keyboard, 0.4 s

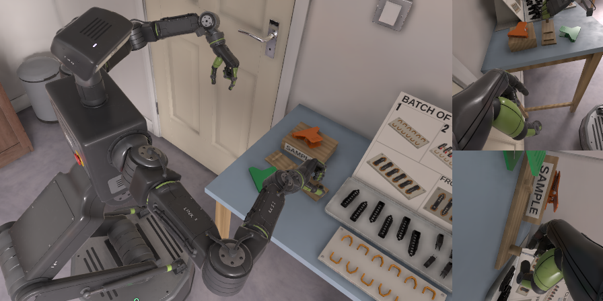R 338 854 665, 86 50 -5, 6 0 100, 11, tips 17 28 106, 17 66 108, 6 43 75, -10 40 66, -21 39 60. L 24 796 1070, -18 92 -35, -90 -1 43, 34, tips 15 -13 124, 15 -80 125, 7 -44 74, -10 -40 66, -22 -39 60. Base. Camera 892, 3 73 68, 100 -5 0

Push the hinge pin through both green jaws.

R> x7 thumb 0 5 0 index 0 -5 0
